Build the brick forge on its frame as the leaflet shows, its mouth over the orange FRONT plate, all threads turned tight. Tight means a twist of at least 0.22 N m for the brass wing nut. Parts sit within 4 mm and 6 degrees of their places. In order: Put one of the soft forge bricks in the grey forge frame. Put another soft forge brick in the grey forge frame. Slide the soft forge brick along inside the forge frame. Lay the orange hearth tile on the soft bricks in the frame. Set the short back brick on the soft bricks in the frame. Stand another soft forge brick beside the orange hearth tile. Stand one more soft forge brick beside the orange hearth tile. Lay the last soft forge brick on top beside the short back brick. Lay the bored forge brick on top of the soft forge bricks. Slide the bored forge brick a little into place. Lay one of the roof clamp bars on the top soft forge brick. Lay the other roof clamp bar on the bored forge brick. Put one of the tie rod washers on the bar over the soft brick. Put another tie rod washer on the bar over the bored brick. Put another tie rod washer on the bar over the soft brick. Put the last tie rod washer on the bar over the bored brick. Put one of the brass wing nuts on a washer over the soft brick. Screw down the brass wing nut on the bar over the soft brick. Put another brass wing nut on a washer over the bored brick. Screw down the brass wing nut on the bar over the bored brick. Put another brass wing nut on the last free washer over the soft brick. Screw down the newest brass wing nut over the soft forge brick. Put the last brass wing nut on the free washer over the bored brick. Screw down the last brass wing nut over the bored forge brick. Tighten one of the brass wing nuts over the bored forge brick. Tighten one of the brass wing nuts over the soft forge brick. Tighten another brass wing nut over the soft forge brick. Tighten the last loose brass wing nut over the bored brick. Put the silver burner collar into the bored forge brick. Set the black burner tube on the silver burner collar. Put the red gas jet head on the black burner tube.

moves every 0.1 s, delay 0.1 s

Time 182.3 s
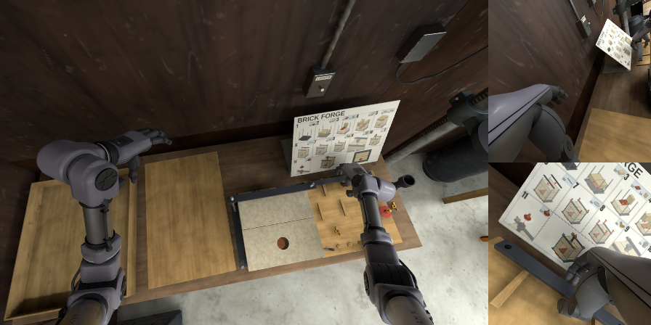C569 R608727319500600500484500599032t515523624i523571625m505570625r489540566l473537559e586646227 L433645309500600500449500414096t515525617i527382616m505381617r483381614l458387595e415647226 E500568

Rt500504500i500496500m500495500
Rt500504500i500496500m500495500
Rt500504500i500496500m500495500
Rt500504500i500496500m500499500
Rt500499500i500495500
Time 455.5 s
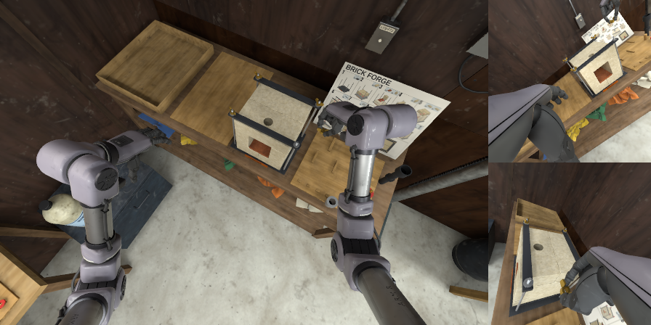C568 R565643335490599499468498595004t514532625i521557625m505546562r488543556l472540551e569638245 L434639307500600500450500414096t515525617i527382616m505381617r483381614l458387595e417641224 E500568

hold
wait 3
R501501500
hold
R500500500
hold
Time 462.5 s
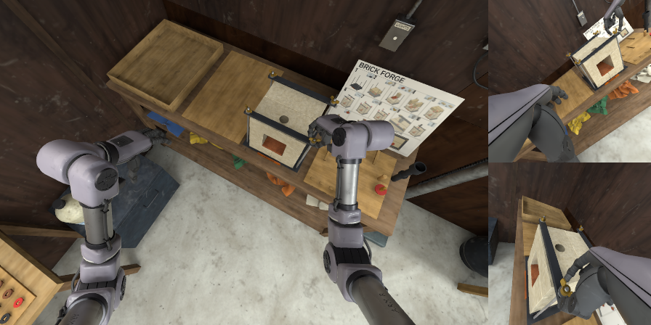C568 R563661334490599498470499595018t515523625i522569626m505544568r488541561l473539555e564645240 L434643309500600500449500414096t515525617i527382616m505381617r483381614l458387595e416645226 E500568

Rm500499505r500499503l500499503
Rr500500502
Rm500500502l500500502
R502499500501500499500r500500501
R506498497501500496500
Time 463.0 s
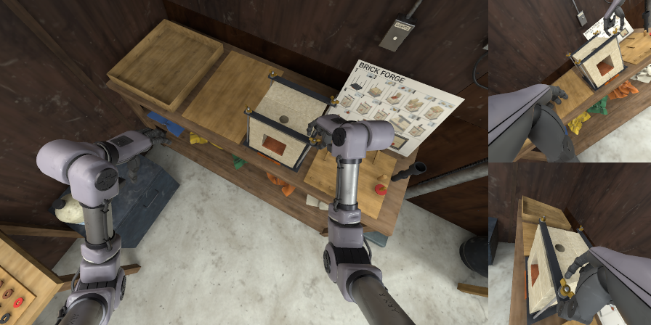C568 R563661334490599498470499595025t515519624i523575626m505543574r489540565l473537559e565645240 L434643309500600500449500414096t515525617i527382616m505381617r483381614l458387595e416645226 E500568

R509497494501500494500
R509497494501500494500
R509498495501500494500
R510499494
R510499492
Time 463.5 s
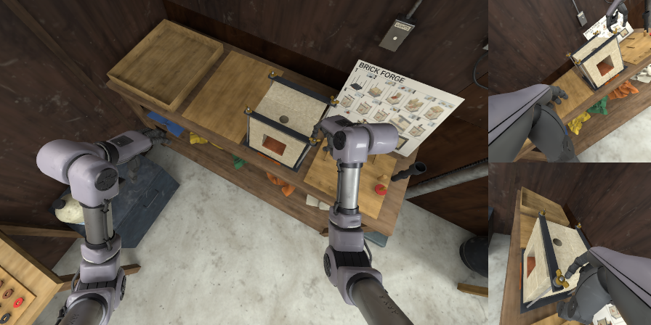C568 R568660332500600500470500595025t515518624i523575626m505544574r489540566l473538560e565646238 L434643309500600500449500414096t515525617i527382616m505381617r483381614l458387595e416645226 E500568

R509500491
R505500489
R501500488
R498501488
R494501490i499495500
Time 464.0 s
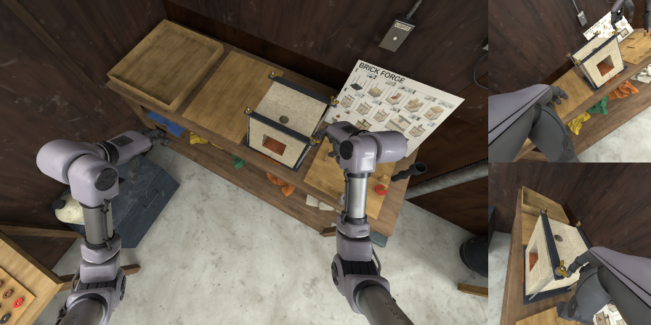C568 R571660326500600500470500595027t515518624i523578626m505544574r489540566l473538560e569647233 L434643309500600500449500414096t515525617i527382616m505381617r483381614l458387595e416645226 E500568

R490500493
R488501496i499494499
R487501500
R486501503
R487501507i500501500
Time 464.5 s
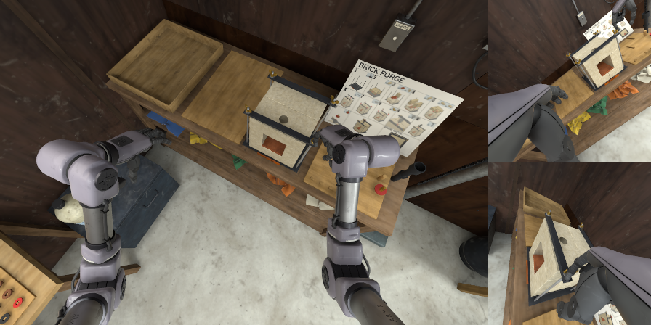C568 R566660324500600500470500595023t515518624i523570625m505544574r489540566l473538560e563648231 L434643309500600500449500414096t515525617i527382616m505381617r483381614l458387595e416645226 E500568

R489501510i500503501
R492501512i500505501
R497500513i500507501
R502500512i500507501
R507500510i500507501
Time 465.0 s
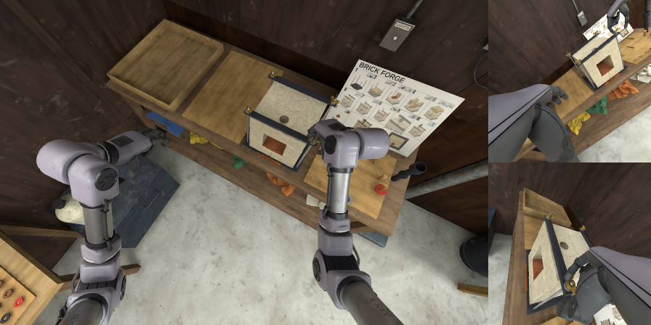C568 R562660330500600500470500595024t515518624i523571625m505544574r489540566l473538560e558647236 L434643309500600500449500414096t515525617i527382616m505381617r483381614l458387595e416645226 E500568

R510500508i500506501
R512499505
R513499501
R513500496
R512500493i500499500
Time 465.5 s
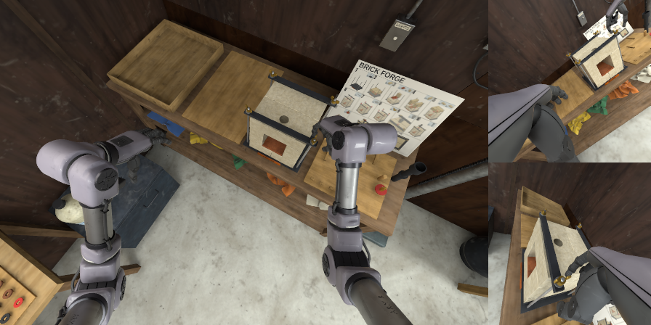C568 R567660332500600500469500595028t515519624i523579626m505544574r489540566l473538560e564646238 L434643309500600500449500414096t515525617i527382616m505381617r483381614l458387595e416645226 E500568

R510500490i500497499
R507500488i499495499
R502501487i499493499
R498501488i499492499
R494501489i499491499
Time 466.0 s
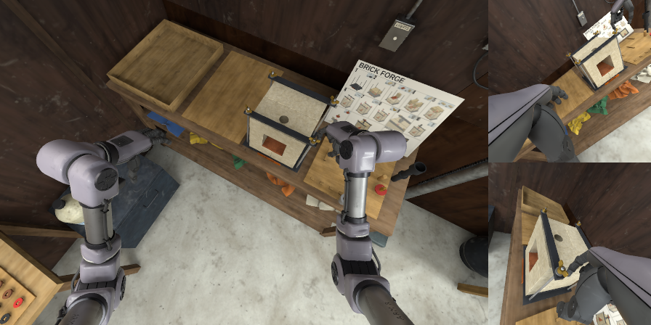C568 R571660327500600501470500595028t515518624i523580626m505544574r489540566l473538560e569647233 L434643309500600500449500414096t515525617i527382616m505381617r483381614l458387595e416645226 E500568

R491501491i499491499
R488501495i499493500
R486500499
R486500503
R487501507i500501500
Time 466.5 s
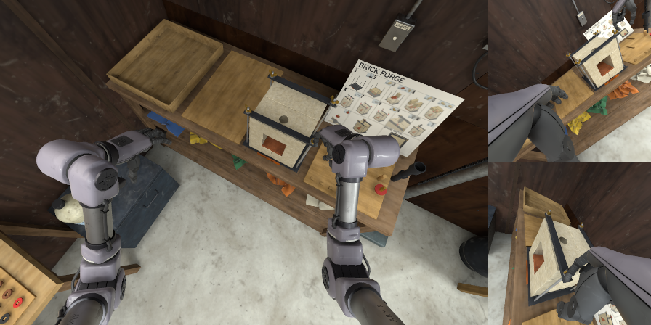C568 R566660324500600501470500595023t515518624i522569625m505544574r489540566l473538560e563648231 L434643309500600500449500414096t515525617i527382616m505381617r483381614l458387595e416645226 E500568

R489501509i500504500
R492501511i500506501
R496501512i501508501
R501501512i501510501
R506500510i501510501
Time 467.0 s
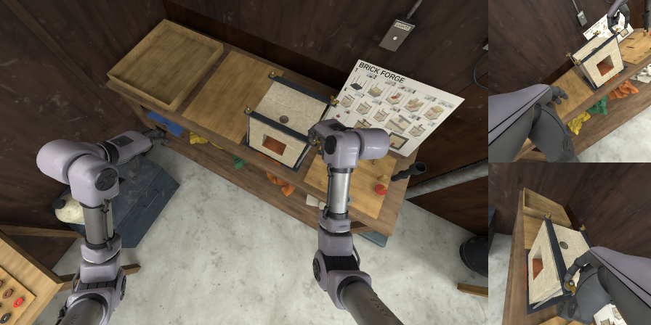C568 R562660330500600500470500595023t515518624i523570625m505544574r489540566l473538560e558647236 L434643309500600500449500414096t515525617i527382616m505381617r483381614l458387595e416645226 E500568

R510500507
R512500504i500505501
R513499501
R513499497i500501500
R512500493i500498500
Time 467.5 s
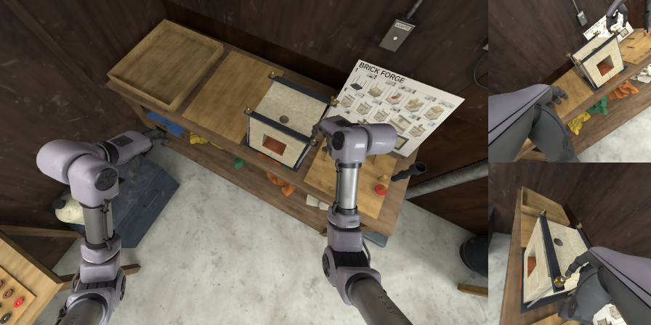C568 R568660332500600500469500595028t515518624i523580626m505544574r489540566l473538560e564646238 L434643309500600500449500414096t515525617i527382616m505381617r483381614l458387595e416645226 E500568

R509500490
R507501488i499495499
R502501487i499493499
R498501487i499491499
R494501489i499491499
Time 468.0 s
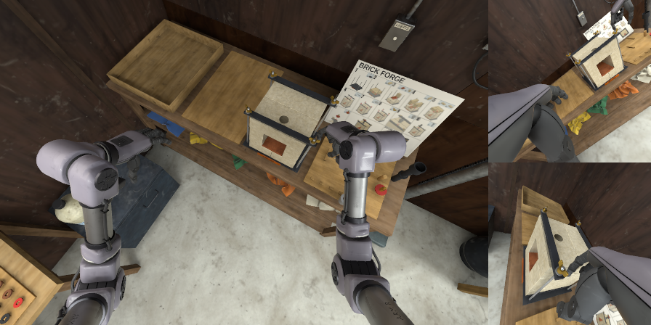C568 R571660327500600501470500595029t515518624i524581626m505544574r489540566l473538560e569647233 L434643309500600500449500414096t515525617i527382616m505381617r483381614l458387595e416645226 E500568

R491501492i499491499
R488500495
R486500499
R486501503
R487501507i500501500
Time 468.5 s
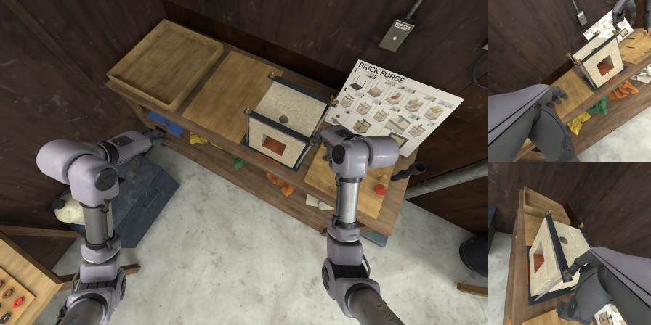C568 R566660324500600500470500595023t515518624i522569625m505544574r489540566l473538560e563648231 L434643309500600500449500414096t515525617i527382616m505381617r483381614l458387595e416645226 E500568

R489501510i500503501
R492501511i500506501
R496501512i500508501
R501501512i501509501
R506500511i501508501
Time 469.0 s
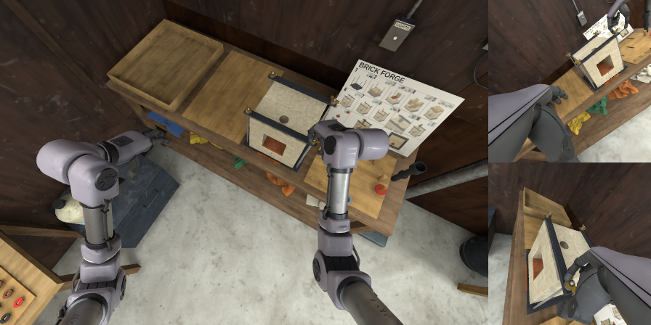C568 R562661329500600500470500595023t515518624i523571625m505544574r489540566l473538560e558647236 L434643309500600500449500414096t515525617i527382616m505381617r483381614l458387595e416645226 E500568

R510499508i500506501
R512500504i500505501
R513500500
R514500496i500501500
R512500493i500499500
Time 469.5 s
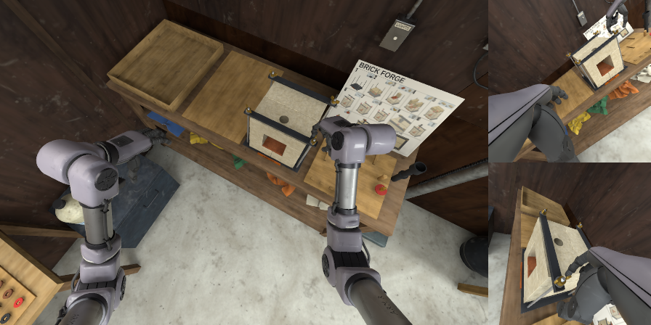C568 R568661332500600500469500595028t515518624i523579626m505544574r489540566l473538560e564646238 L434643309500600500449500414096t515525617i527382616m505381617r483381614l458387595e416645226 E500568

R509500490i499496500
R507500488i499495499
R503500487i499493499
R500501488i499492499
R499501493i499491499
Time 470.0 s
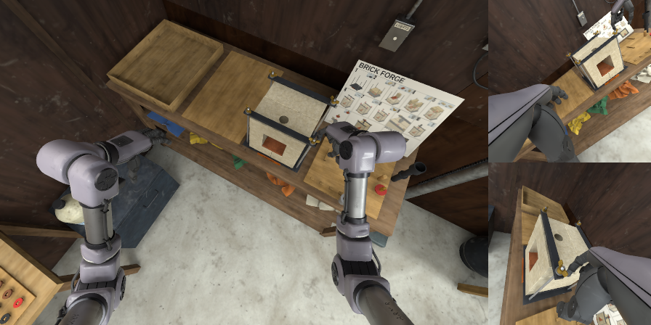C568 R571661326500600501470500595028t515518624i523580626m505544574r489540566l473538560e569647233 L434643309500600500449500414096t515525617i527382616m505381617r483381614l458387595e416645226 E500568

R499501497i499492499
Ri499493499
hold
Ri500497500
Ri500499500
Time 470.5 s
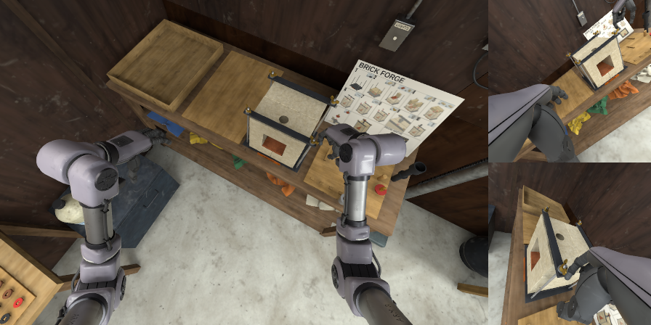C568 R571661325500600500470500595024t515518624i523571625m505544574r489540566l473538560e569648231 L434643309500600500449500414096t515525617i527382616m505381617r483381614l458387595e416645226 E500568

hold
Ri500501500
R498500498
R494500496i500501500
R491501495i500501500
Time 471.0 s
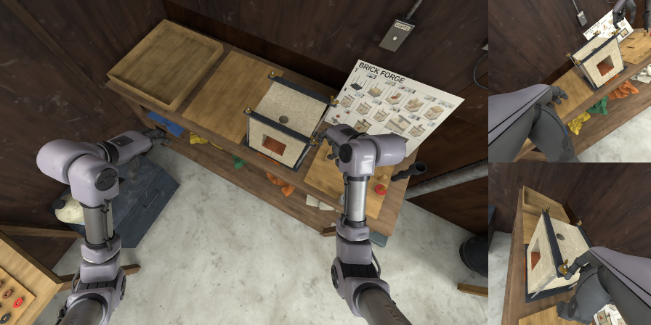C568 R570661325500600500470500595024t515518624i523572625m505544574r489540566l473538560e569648231 L434643309500600500449500414096t515525617i527382616m505381617r483381614l458387595e416645226 E500568

R489501497i500502500
R487500500
R487500503i500502501
R487501506
R489501508i500504501
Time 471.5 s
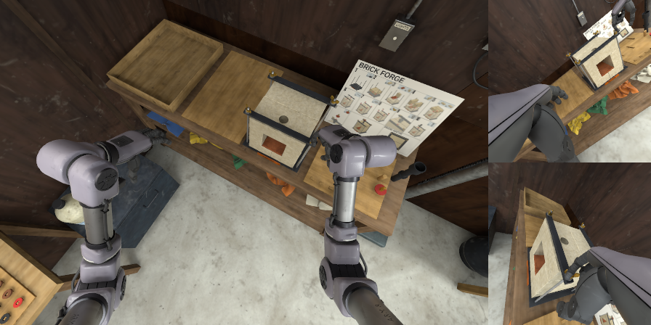C568 R565661325500600500470500595024t515518624i523571625m505544574r489540566l473538560e562648231 L434643309500600500449500414096t515525617i527382616m505381617r483381614l458387595e416645226 E500568

R492501510
R496500511i500506500
R500500512
R504500511i500506500
R507500509
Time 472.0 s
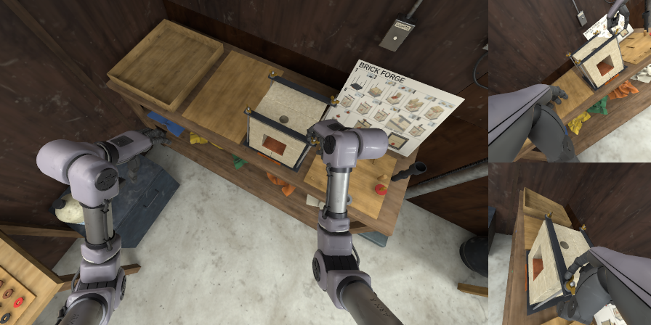C568 R562661330500600500470500595025t515518624i523574625m505544574r489540566l473538560e558647236 L434643309500600500449500414096t515525617i527382616m505381617r483381614l458387595e416645226 E500568

R510500507
R511500504
R512499500
R513500497i500500501
R512500494i500498500
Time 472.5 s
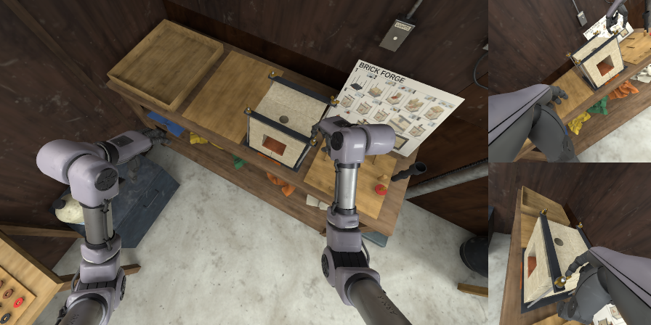C568 R567661332500600500469500595028t515518624i523579626m505544574r489540566l473538560e563646238 L434643309500600500449500414096t515525617i527382616m505381617r483381614l458387595e416645226 E500568

R510500492i499496500
R507501489i499494499
R504501488i499493499
R500501488
R499501490i499492499
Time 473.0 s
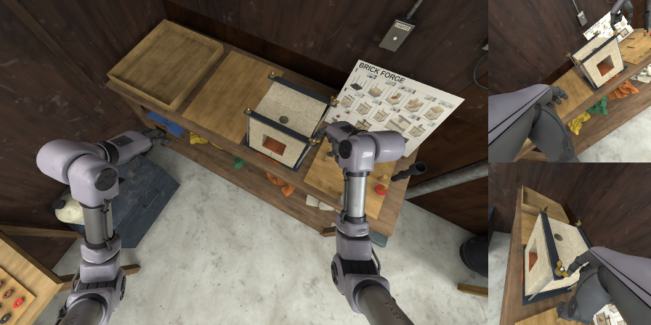C568 R571661327500600501470499595028t515518624i523580626m505544574r489540566l473538560e569647233 L434643309500600500449500414096t515525617i527382616m505381617r483381614l458387595e416645226 E500568

Ri499491499
Ri499490499
Ri499490499
hold
hold
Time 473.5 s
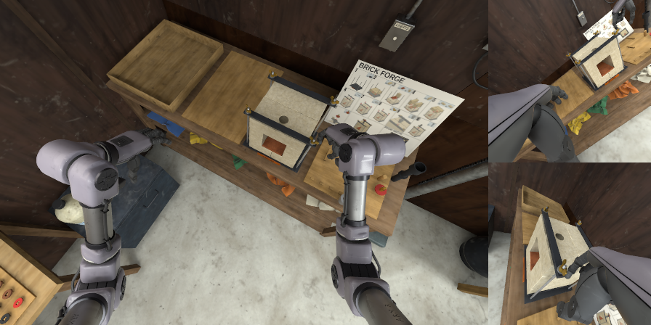C568 R571661326500600501470499595025t515518624i523574626m505544574r489540566l473538560e569648231 L434643309500600500449500414096t515525617i527382616m505381617r483381614l458387595e416645226 E500568

R499493498
R499486498
R499484499i500501500
R499488500499497500500i500500501
R499493501500482500500t500504501i500497501
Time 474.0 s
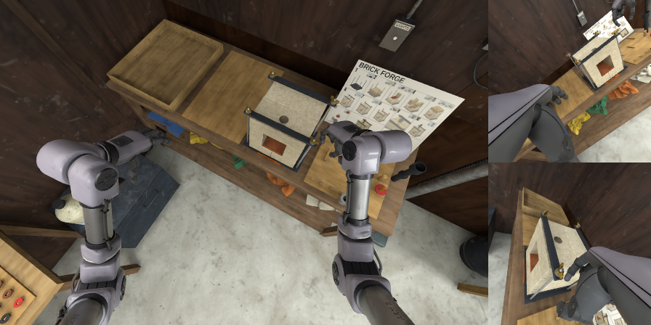C568 R571657325500600500470500595023t515518624i522569625m505544574r489540566l473538560e570647233 L434643309500600500449500414096t515525617i527382616m505381617r483381614l458387595e416645226 E500568

R500498500500466500500t500507500
R502499499500459500500t500510500i499495500
R501499500500457501500t501504499i500495499l500500499
R500500500499457501500t501500500i500498500l500499500
R501499498499459501500t500501500l500499500
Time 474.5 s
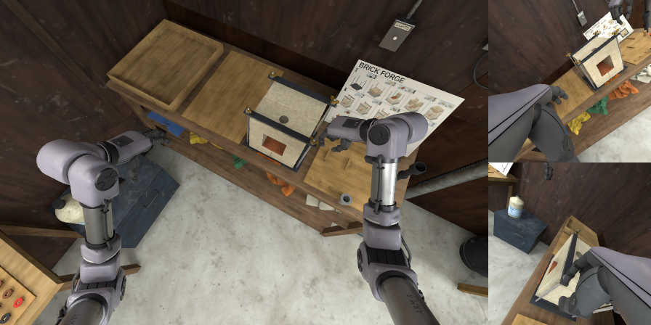C568 R571655325501600500417501556012t515527624i522563625m505544574r489540566l473538559e584641240 L434643309500600500449500414096t515525617i527382616m505381617r483381614l458387595e416645226 E500568

R510495488500470501500t499500500i500499500l500500501
R519492478500482500500t500506499i500494498m500500499r500500499l500501499
R521492474500488500500t500501500i500501500m500500501r500500501l500501500
R518493478500490501500i500499500m500500501r500500501
R511496487499494501500t500503499i500497499m500500499r500500499l500500499
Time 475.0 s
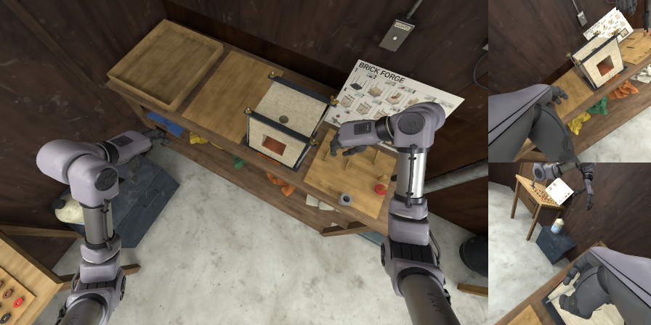C568 R578651316501600501401500516009t515529624i522561625m505544574r489540566l473538559e595634242 L434643309500600500449500414096t515525617i527382616m505381617r483381614l458387595e416645226 E500568

Rt500501500i500501500m500500499r500500499l500499500
Rt500501501r500500499
Rm500500501r500500501l500500501
hold
B505505497
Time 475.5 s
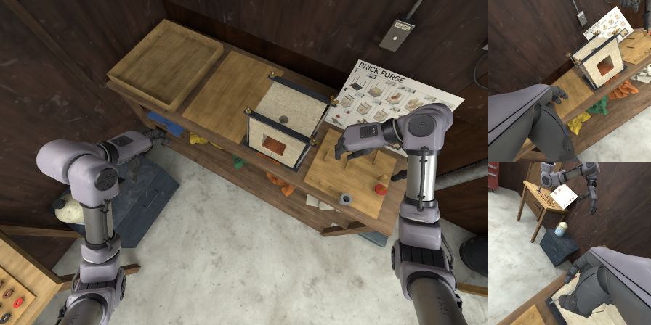C568 R579651314500600500401500512009t515529625i522563625m505544574r489540566l473537560e600632240 L434643309500600500449500414096t515525617i527382616m505381617r483381614l458387595e416645226 E500568

B513513493
B522523488
B529530483
B536537479
B541541477
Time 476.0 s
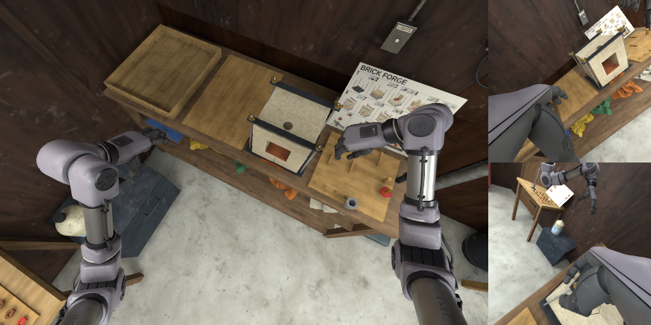C569 R573649319500600500401500512009t515530625i522563625m505544574r489540566l473538560e596631245 L428642313500600500450500413096t515525617i527382616m505381617r483381614l458387595e412643228 E500568

B544544476
B545545475
B543543476
B540540477
B533533481
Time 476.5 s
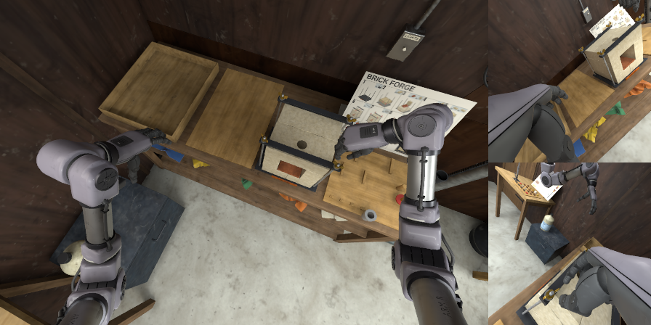C568 R577650317500600500401499513009t515530625i522563625m505544574r489540566l473538560e599631242 L432642313499600500449500414096t515525617i527382616m505381617r483381614l458387595e416644227 E500568

B527527484
B520520489
B511511494
hold
hold
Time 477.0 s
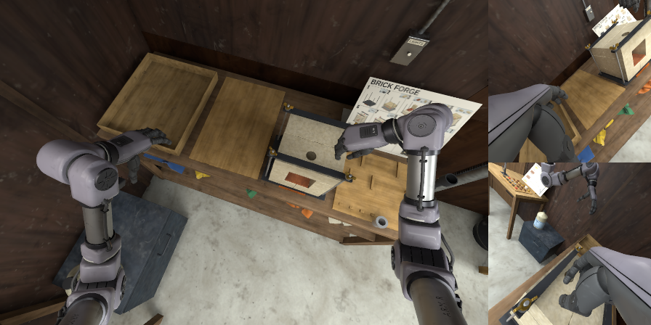C568 R579649316500600500401500511009t515530625i522563625m505544574r489540566l473538560e601631242 L434641308500600500450500413096t515525617i527382616m505381617r483381614l458387595e418643225 E500568

hold
hold
hold
R506498491500496500500
R512496481500491500500
R516499475500489500500
